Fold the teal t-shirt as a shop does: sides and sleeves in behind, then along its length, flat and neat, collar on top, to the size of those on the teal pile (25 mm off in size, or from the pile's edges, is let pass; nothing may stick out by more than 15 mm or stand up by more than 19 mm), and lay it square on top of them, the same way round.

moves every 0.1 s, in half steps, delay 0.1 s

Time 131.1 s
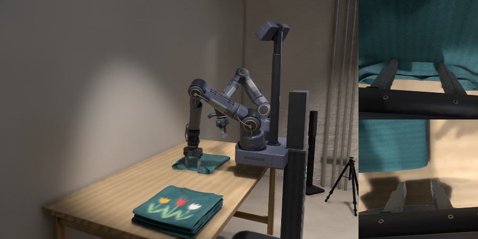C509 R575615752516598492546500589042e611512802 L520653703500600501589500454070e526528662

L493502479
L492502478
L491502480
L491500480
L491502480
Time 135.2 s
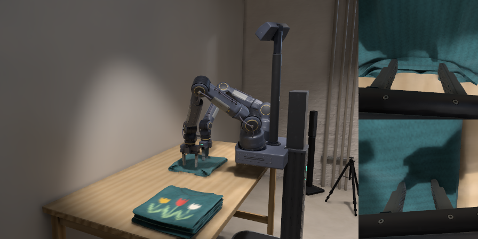C509 R543652745500600500546500589042e577537789 L516648695501600500589500454070e529524652

R502510501 L501524498
L503516500
L501510498
L498506496
L496502492
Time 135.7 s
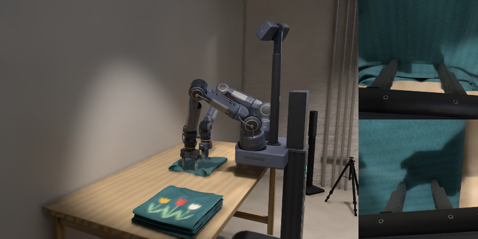C509 R543653745500600500546500589042e576538789 L516654695500600500589500454070e526528655

L494502485
L492502481
L492502481
L491502480
L491502480
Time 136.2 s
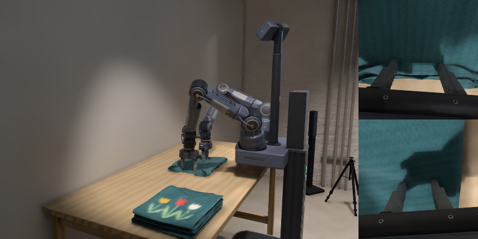C509 R543653745500600500546500589042e576538789 L514654692500600501589500454069e526528652

L492502478
L492502478
L490502477
L489502478
L489502478
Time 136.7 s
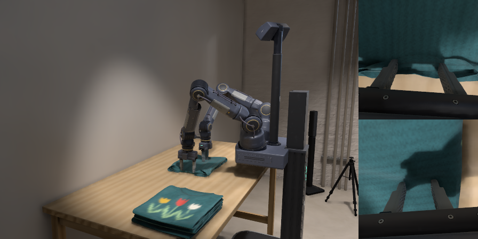C509 R543653745500600500546500589042e576538789 L512654688501600501589500454069e527529649

L491502480
L492500481
L492500481
L494498485
L496490492
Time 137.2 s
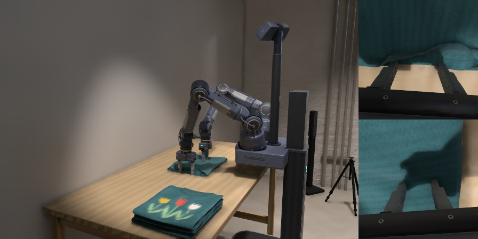C509 R543653745500600500546500589042e576538789 L510654683500600501589500454070e527529645

L498472496
L501448498
L503430502
L504422511500496500500
L503420515500492500500
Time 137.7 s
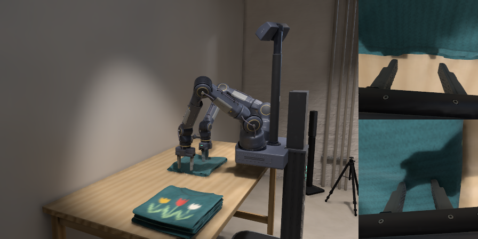C509 R543653745500600500546500589042e576538789 L509645682500600500589500454070e532523642

L502420517500492500500
L502420517500492500500
L502422517500492500500
L503438512500494500500
L503470505
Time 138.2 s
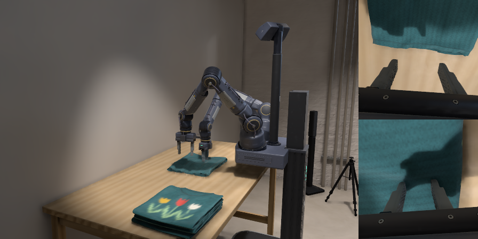C509 R543653745500600500546500589042e576538789 L509622686500600500592501461070e545509640

hold
hold
hold
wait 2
R503494502 L502500520500494500500
R504482501 L503500538502486501497
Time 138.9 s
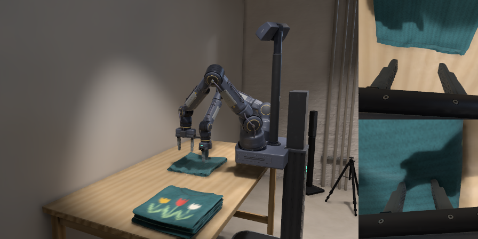C509 R543653745500600500546500589042e576538789 L509620686500600500592500462070e545509640

R505460504 L506500551504482501500e483510517
R508442506 L507498555504480501500
R516450512 L508498560504478501500
R522470520502500501500e525478520 L506500566505476504500
R527478527 L507500572505474504497
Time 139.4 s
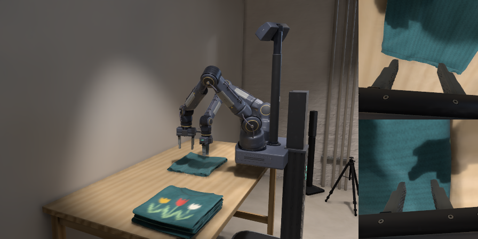C509 R544643746500600500547500589042e581531791 L510620699499600503597501477067e542511646

R532476531 L507500575506474502495
R537474534502500501500 L507500580506472502500
R538472538 L507500580506472502500
R542470541502500501500 L507500585506470502500
R543468542500500503500 L507500587507468503496
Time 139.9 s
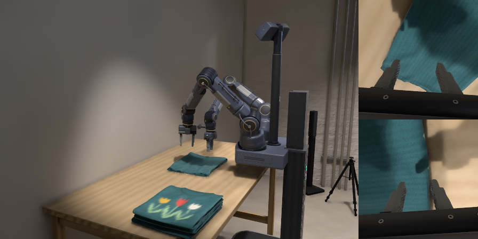C509 R552637755499600501546499589042e590524796 L511621719496600507600504502062e538512659

R543468542 L507500590507468503500
R542470541502500501500e557474525 L508500589507468503497
R542470541502500501500 L509500592506466502500
R540470540 L507500590507466503500
R537474534502500501500 L507500587507468503500
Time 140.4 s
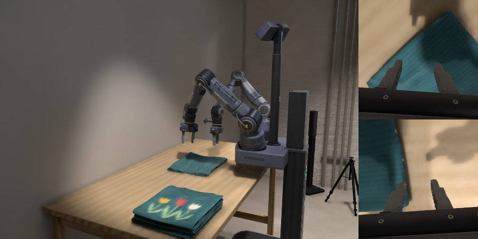C509 R563629766497600502546500589042e606515802 L513621743491599511595505532055e537515678

R532476531 L508500589507468503496e506522569
R527478527 L505502586506468502500
R524482522 L505502586509468502500
R516490512502500501500 L506500582507470503500
L507498580506470502496
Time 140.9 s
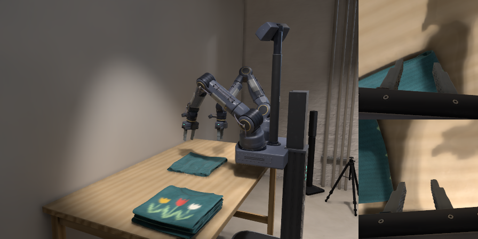C509 R571623774496600502546500589042e620509804 L514622767485598513581504559051e540520696

L506500579506472502500
L504500575506472502500
L505500568506474502500
L507498565506476502497
L505500558505478504500
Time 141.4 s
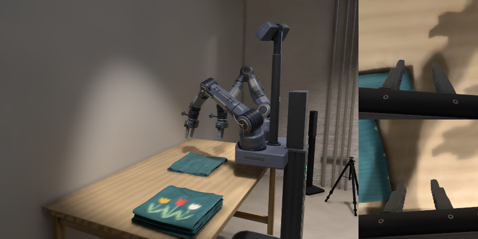C509 R572623775495600503546500589042e621508803 L516622790480597513561502580044e547530716

L503500554506480502500
L504500547506482502500
L503498541503484502500
L504498524
hold
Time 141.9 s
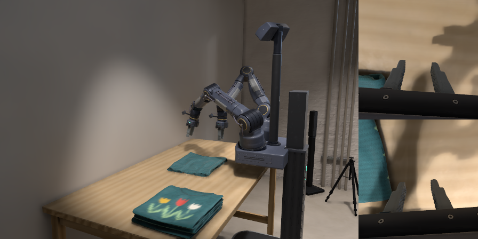C509 R572623775495600503546500589042e621508803 L517622803476596512546501589044e553538726

L500498497503500500500
hold
hold
hold
hold
R500498497 L501498496
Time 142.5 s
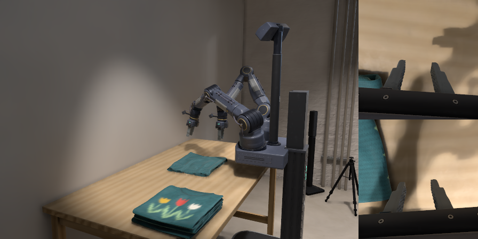C509 R572623775495600503546500589042e621508803 L517623803476596513546500589044e552538725

hold
hold
R501498496
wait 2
B498503500
B492513500
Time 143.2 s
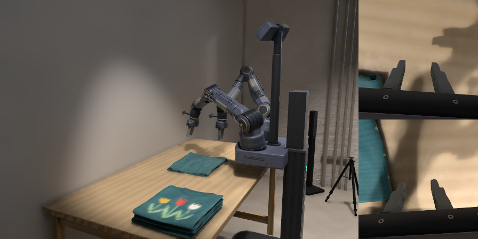C509 R572622775495600503546500589042e621508803 L517623803476596513546500589044e552537725

R501498496500500500500 B483526500
L500494490 B476538499
B472544499
B470547499
B473543500
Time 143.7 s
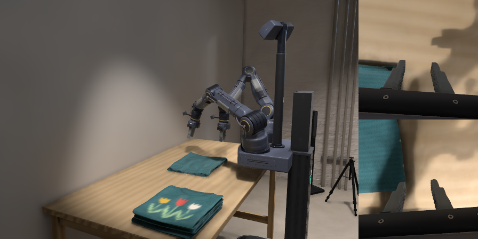C509 R573622757495600503546500589042e622508786 L518622786476596513546500589044e554537707

B478536500
B485524499
B493511499
hold
hold
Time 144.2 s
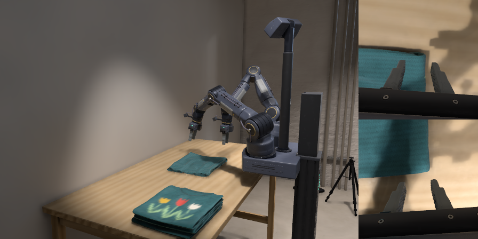C509 R575622738496600503547499588042e624508767 L520622767476596514547499588044e555538689

hold
hold
hold
hold
hold
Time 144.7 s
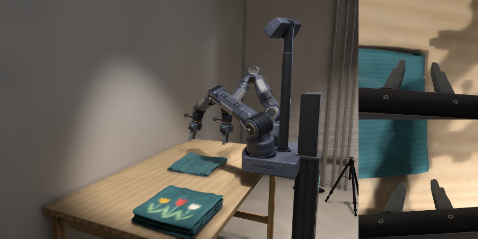C509 R575622739495600503547500588042e624508768 L520622768476596513547500589044e555537690

R500522497 L498522496
R499546494 L497544495
R498556496 L494556495
R500556497 L494552495
R500554497 L495554493
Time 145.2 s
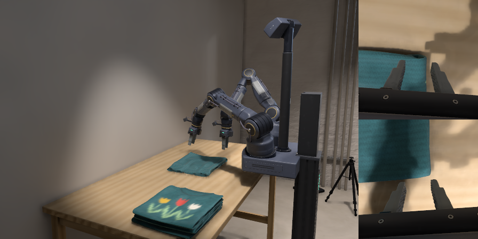C509 R574633739496600503547500588042e615514769 L519633767476596513547500589044e554543691

R498554496 L495554493
R498554496e457542509 L494552495
R498554496 L494552495
R500548497 L497548498
R500540497 L500540497
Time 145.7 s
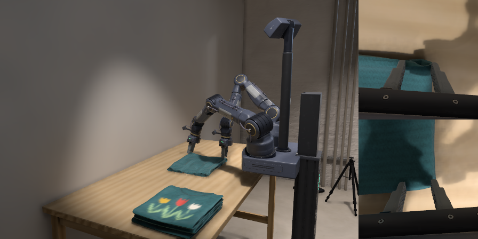C509 R574647738496600503547500588042e606522771 L517646767476596513547500589044e553550693

R501530498 L501528496499500502497
R501518498 L501518496
R501512498 L501512498
R501508498 L501508498
R501506498
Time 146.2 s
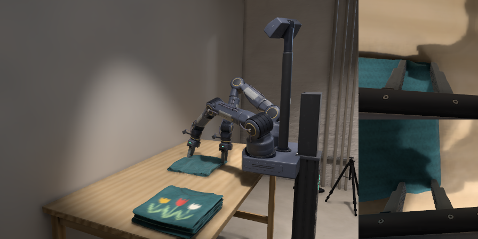C509 R574653738495600503547500588042e600528771 L517652767475596513547500589041e553556695

hold
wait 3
R501504496498500499494 L499504494500500500496
R499504494498500499490 L501502493500500500490
R498504493500500500490 L499502492500500500490
R498502493500500500490 L499502492
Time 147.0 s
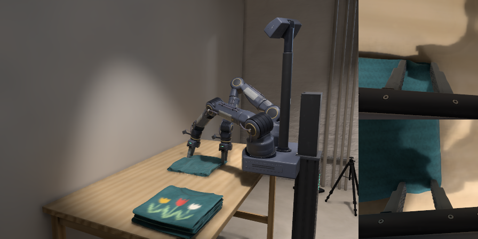C509 R574653738496600502547500588035e600528771 L517652766475596513547500589041e553555695

R499502494500500500496 L499502492498500499492
R498504493500500500490 L499502492498500499492
R499504492500498500495 L499502492
R499502492500498500497 L499502492500500500497
L499502492
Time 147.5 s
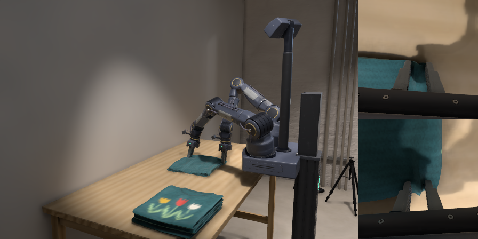C509 R573653737495600503546500589023e599528770 L516652765475596513546500589022e552555694

R499504492500500500493 L499502492500500500495
R499504492500500500490 L499504492
R499502492498500499495 L499504492500500500495
R499502492 L498504490
L498504490
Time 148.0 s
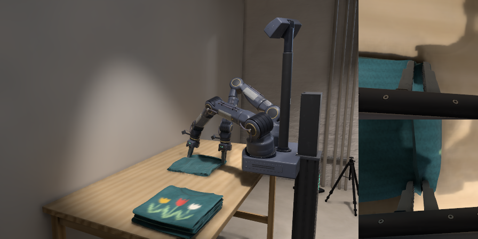C509 R572653736496600503546500589014e598528769 L516652764475596513546500589014e552554693

hold
hold
R501502496500500500493 L502502494498500499493
R501502496500500500493 L501502496498500499493
L501502496
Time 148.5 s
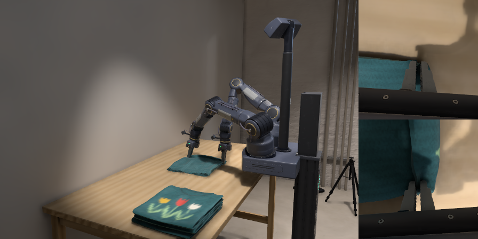C509 R572653736496600503546499589007e598528769 L516652764476596513546500589007e552554693

R501502496
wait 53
R501496496 L501496496
R501488496 L500492497
R501480496 L500482497
R502474497 L501474498
